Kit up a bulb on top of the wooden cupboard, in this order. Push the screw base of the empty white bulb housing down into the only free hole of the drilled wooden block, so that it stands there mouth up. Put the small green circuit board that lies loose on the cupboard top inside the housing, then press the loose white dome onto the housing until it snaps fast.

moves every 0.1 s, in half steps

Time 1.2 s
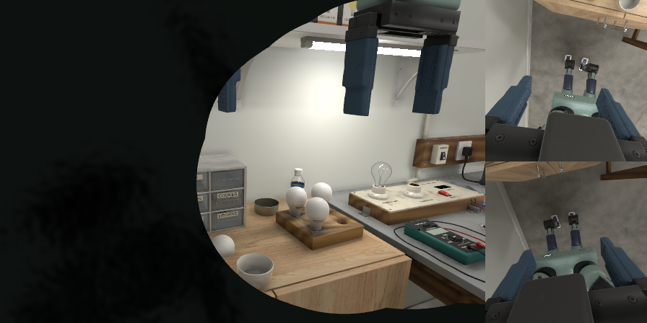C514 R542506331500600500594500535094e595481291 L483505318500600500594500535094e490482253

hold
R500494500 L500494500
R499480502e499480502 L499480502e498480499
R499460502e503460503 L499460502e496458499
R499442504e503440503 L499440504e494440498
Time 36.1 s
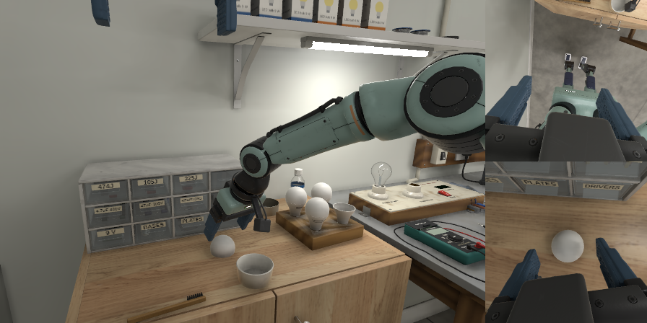C514 R492580403469585542581500559082e559503329 L483487318500600500594500535094e487460250

hold
R497522503
R493542508
R491558512
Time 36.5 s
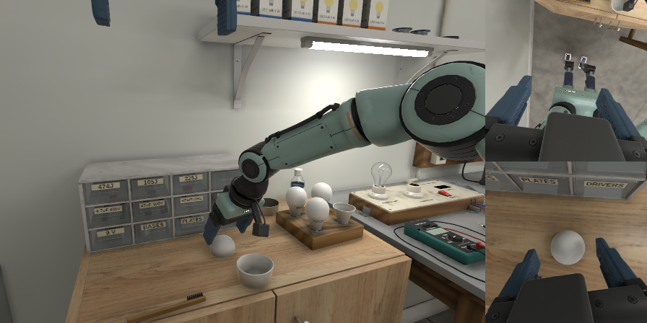C514 R491582404469585542581500559082e559505330 L483487318500600500594500535094e487460250

R491558512
R494550510
R495538507
R498522506
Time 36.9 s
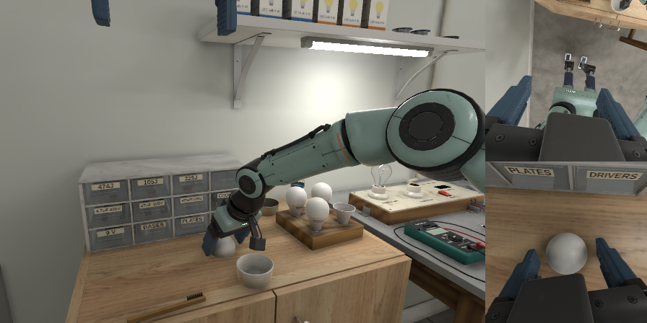C514 R490591405469585542581500559082e556512331 L483487318500600500594500535094e487460250

hold
hold
hold
R500500500502500501460
R500500500500500500460
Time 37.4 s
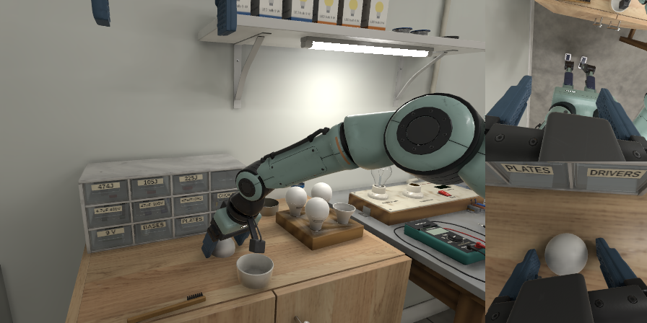C514 R490592406469585542581500559082e556513331 L483487318500600500594500535094e487460250

R500500500500500500460
R500500500500500500460
R500500500500500500490
R500500500500500500490
R500500500500500500490
hold
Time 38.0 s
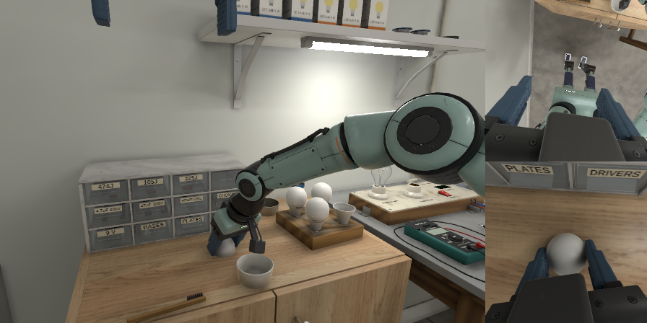C514 R490592406469585542581500559053e556513331 L483487318500600500594500535094e487460250

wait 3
R512474502
R527446508
R552418516500502500500
R574410520500506500500
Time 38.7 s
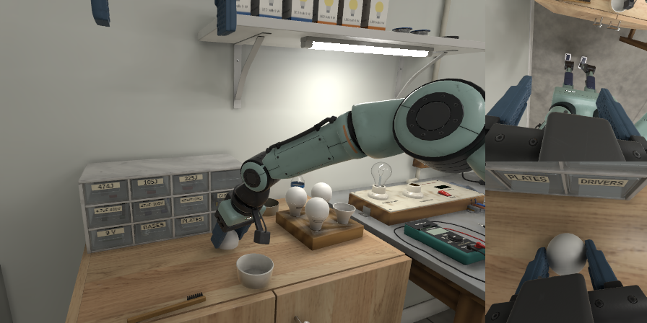C514 R493586407469585542581500559053e559508331 L483487318500600500594500535094e487460250

R591408526500508500500
R603412529500510500500
R612418532500512500500
R618424532498514499500
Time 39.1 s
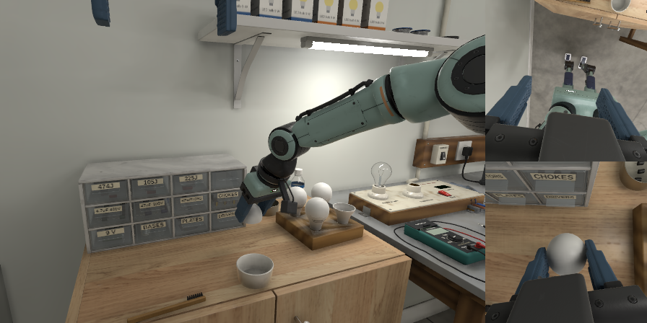C514 R508571411471585544584500555053e570496330 L483487318500600500594500535094e487460250

R624434535498514499500
R626440535500516500500
R628450536500516500500
R631458539500516500500
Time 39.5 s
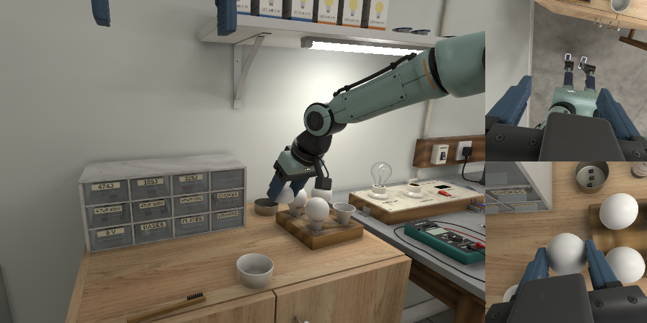C514 R525562416474585546587500549053e582489329 L483487318500600500594500535094e487460250

R635470539500514500500
R637482540500512500500
R637498540500510500500
R633512538500510500500
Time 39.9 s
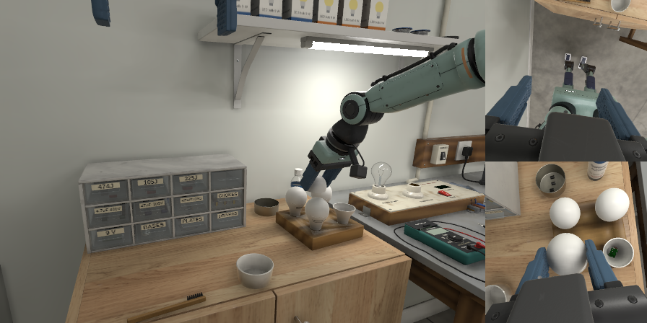C514 R549558422478585548591500542053e593487329 L483487318500600500594500535094e487460250

R620530533
R603542529
R573550522
R546548513
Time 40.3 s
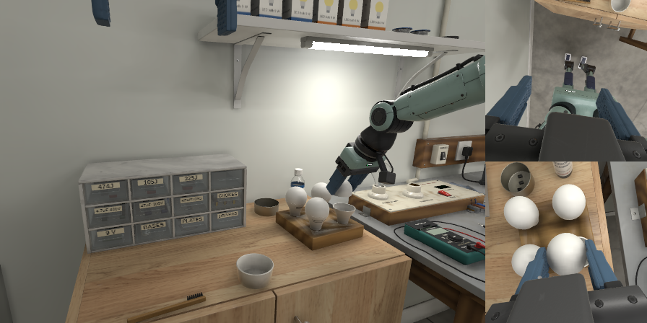C514 R567563427479585548592501539053e601490331 L483487318500600500594500535094e487460250

R523534507
hold
R504506501
hold
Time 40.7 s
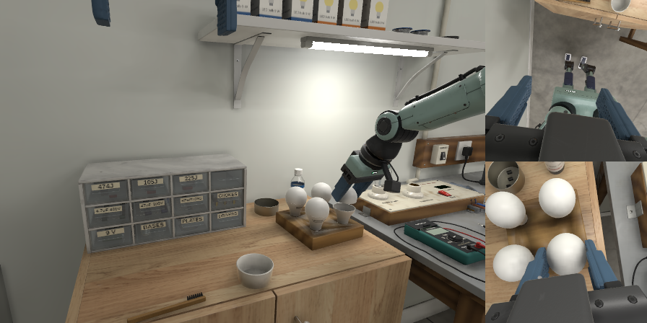C514 R569567428479585548592501539053e602492332 L483487318500600500594500535094e487460250

hold
hold
R498512499
R496524499
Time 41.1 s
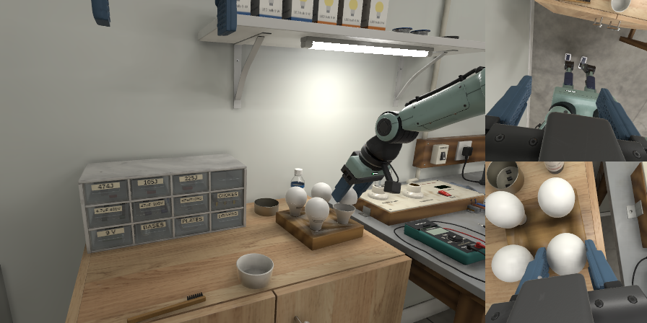C514 R570568428479585548592500539053e602492332 L483487318500600500594500535094e487460250

R497530497
R498526499
R500516500
R500508500499500497519
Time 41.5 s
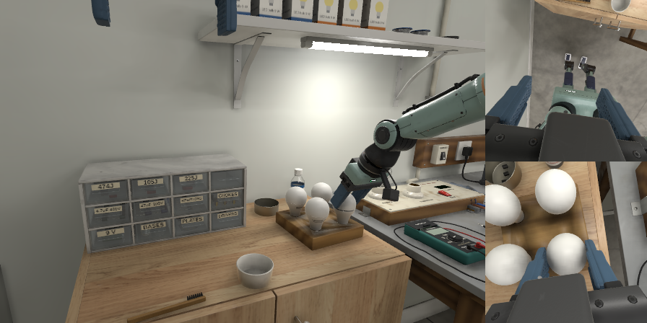C514 R569572428479585548592500539054e602494333 L483487318500600500594500535094e487460250

hold
R500500500
R500500500500500500500
R500496500
R499478502
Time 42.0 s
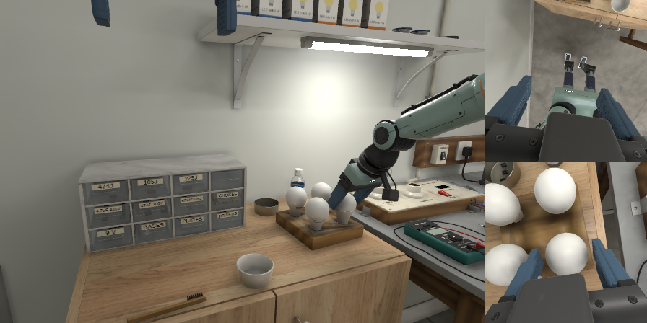C514 R569572428480585548592500539072e601494333 L483487318500600500594500535094e487460250

R499458504
R496444509
R496442511
R496458509
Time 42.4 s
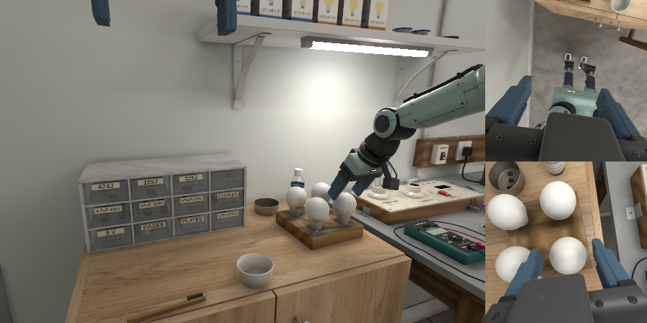C514 R569565429480585548592500539072e601492332 L483487318500600500594500535094e487460250

R498476506
hold
hold
hold
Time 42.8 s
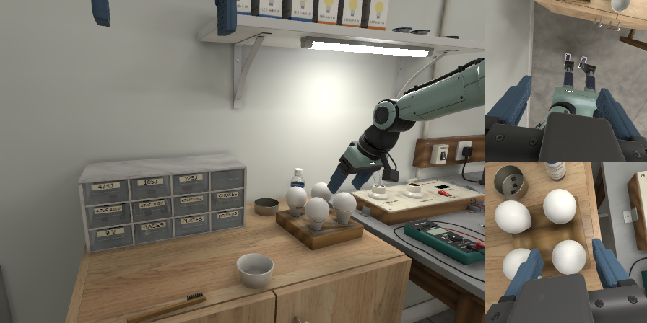C514 R569562429480585548592500539072e601492332 L483487318500600500594500535094e487460250

hold
R500500500500500500460
R500500500500500500460
R500500500500500500460
R500500500500500500484
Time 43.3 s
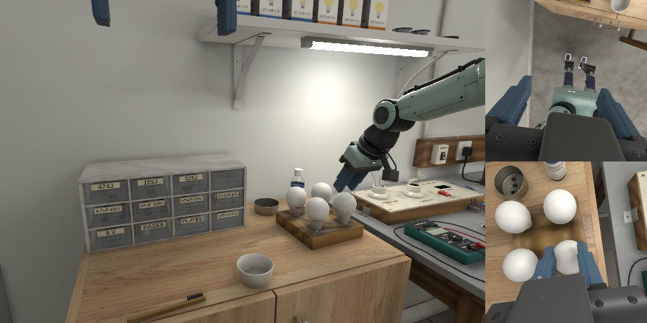C514 R569562429480585548592500539032e601492332 L483487318500600500594500535094e487460250

hold
hold
R500504500
R500510500
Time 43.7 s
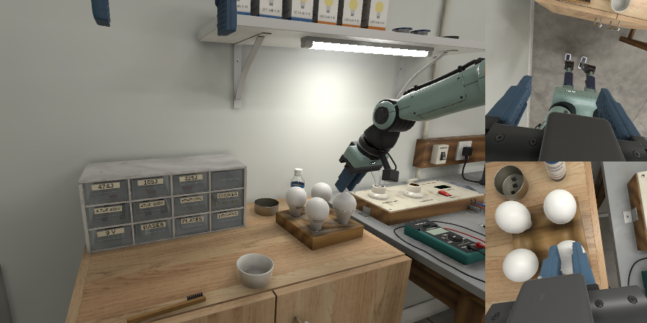C514 R569562429480585548592500539020e601492332 L483487318500600500594500535094e487460250

R500516500
R500520500
R500522500
R500526500
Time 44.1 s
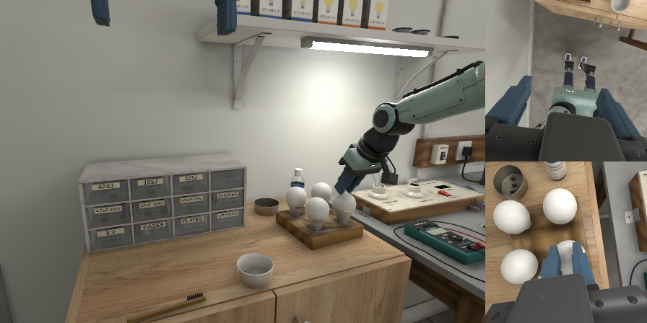C514 R568564430479585549592500539020e601492332 L483487318500600500594500535094e487460250

R501528498
hold
R503528499
hold
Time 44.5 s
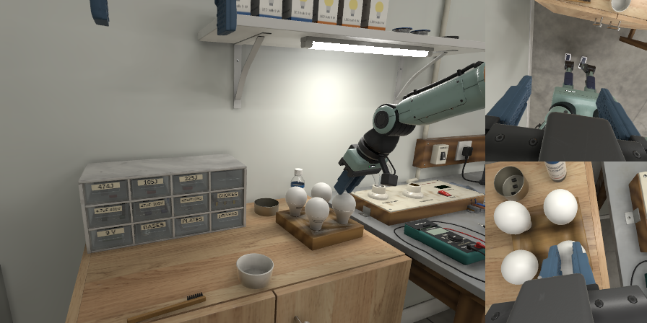C514 R568564430479584550592500539020e601492332 L483487318500600500594500535094e487460250

R503524499
R503514497
R503504497
R503494499
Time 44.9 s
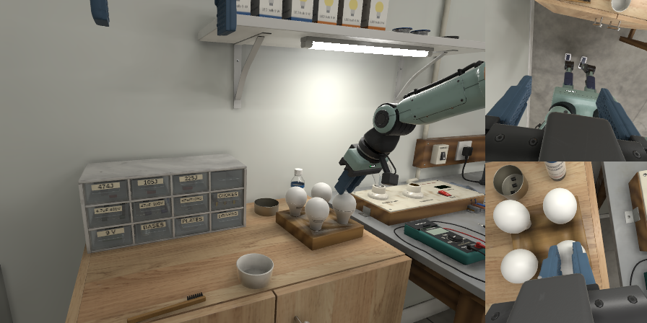C514 R569564429479585549592500539020e601492332 L483487318500600500594500535094e487460250

R500490500498498499500
R500490500
hold
R500494500
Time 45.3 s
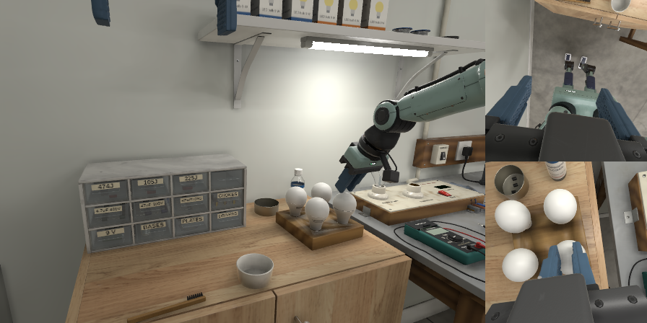C514 R569562429479585548592500539020e601492332 L483487318500600500594500535094e487460250

hold
hold
hold
R500500500500500500540
R500500500500500500540
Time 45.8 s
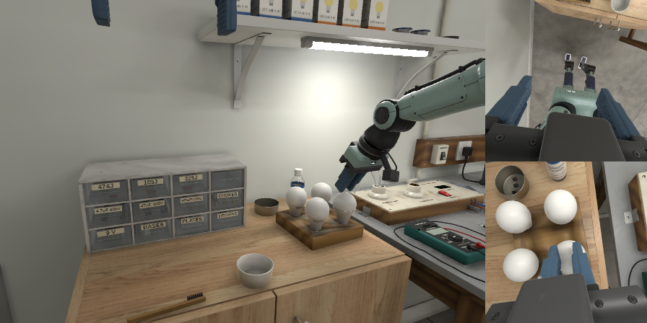C514 R568562430479585548592500540022e601492332 L483487318500600500594500535094e487460250

R500500500500500500540
R500500500500500500523
hold
hold
R501510498
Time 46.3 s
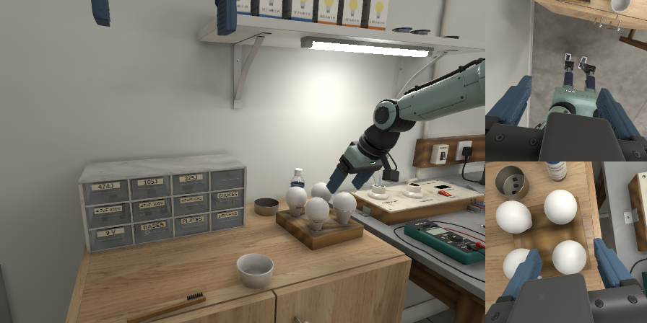C514 R568562430479585548592500540076e601492332 L483487318500600500594500535094e487460250

R501526496
R503542497
R502550494e508516507
R501546496
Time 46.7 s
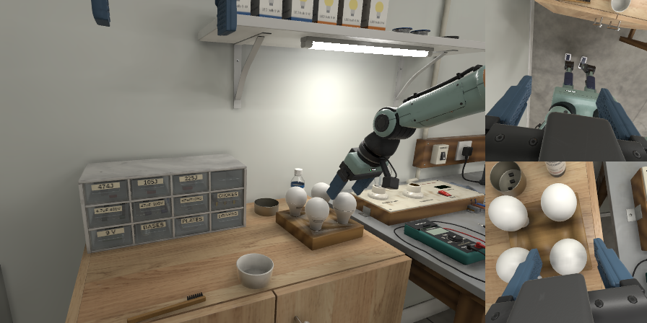C514 R569567429479585548592500540076e601493333 L483487318500600500594500535094e487460250

R501538496
R503526499
hold
hold
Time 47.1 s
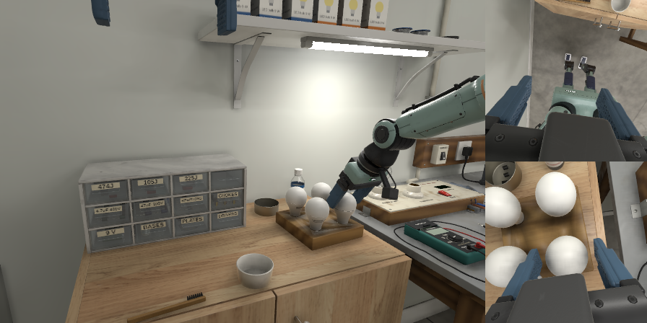C514 R569572429479585548592500540076e602495334 L483487318500600500594500535094e487460250

hold
R498502499500500500460
R498500499500500500460
R498500499500500500460
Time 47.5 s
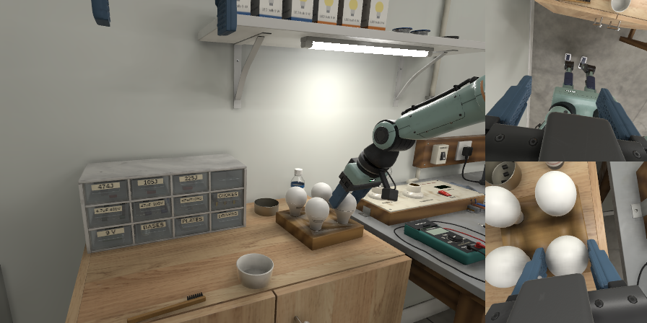C514 R569572429479585548592500540055e602495334 L483487318500600500594500535094e487460250

R500500500500500500490
R500500500500502500490
R502496501500502500490
R500492500500502500490
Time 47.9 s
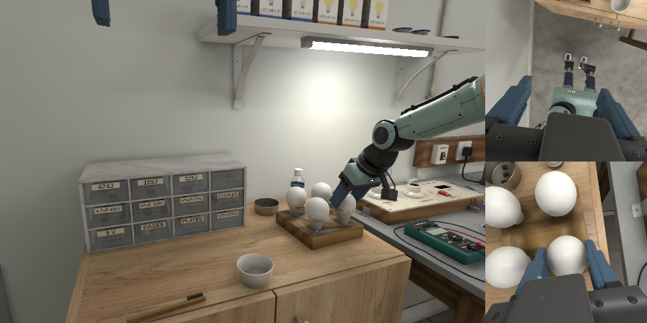C514 R569572429479585548592500539053e602495334 L483487318500600500594500535094e487460250

R500488500
R500488500
hold
hold
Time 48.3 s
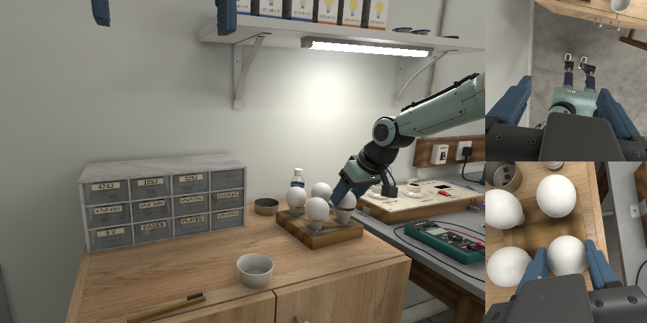C514 R569570429480585548592500539053e602494333 L483487318500600500594500535094e487460250

hold
hold
R502486501
R503474499
R503468499
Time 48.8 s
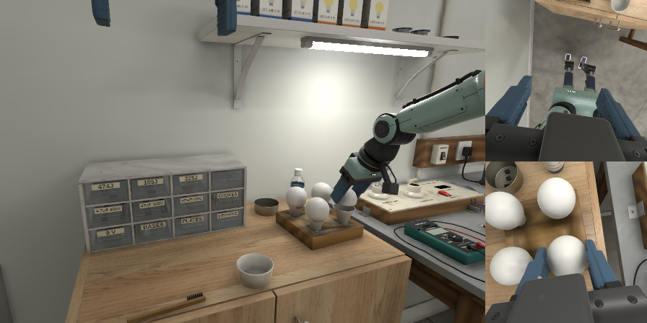C514 R569568429480585548592500539053e602494333 L483487318500600500594500535094e487460250

R501472498
R501482498
hold
R500496500
